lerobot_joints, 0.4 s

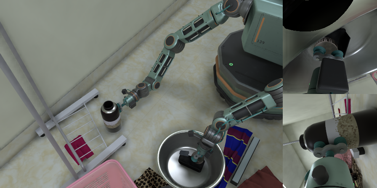R joints 33 44 112 48 -43 -1 167, 682 -539 119, 99 -15 1, 1 0 -100, 0. L joints 78 -18 37 40 32 -11 69, 640 -68 31, 31 -15 -94, 93 -15 33, 0. Torso joints 17. Camera 1215 97 1231, -48 -41 -77, -60 80 -5
{"right_j1.pos": 32.9, "right_j2.pos": 43.9, "right_j3.pos": 111.8, "right_j4.pos": 47.7, "right_j5.pos": -43.1, "right_j6.pos": -0.5, "right_j7.pos": 167.4, "right_grip.pos": 0, "left_j1.pos": 78.0, "left_j2.pos": -18.3, "left_j3.pos": 36.9, "left_j4.pos": 39.8, "left_j5.pos": 32.2, "left_j6.pos": -10.6, "left_j7.pos": 69.1, "left_grip.pos": 0, "t1.pos": 17.2}

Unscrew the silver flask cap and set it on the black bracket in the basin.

{"right_j1.pos": 33.0, "right_j2.pos": 44.0, "right_j3.pos": 111.6, "right_j4.pos": 47.8, "right_j5.pos": -42.1, "right_j6.pos": -0.2, "right_j7.pos": 167.4, "right_grip.pos": 100, "left_j1.pos": 77.9, "left_j2.pos": -18.3, "left_j3.pos": 36.9, "left_j4.pos": 39.3, "left_j5.pos": 31.9, "left_j6.pos": -10.9, "left_j7.pos": 68.9, "left_grip.pos": 100, "t1.pos": 17.1}
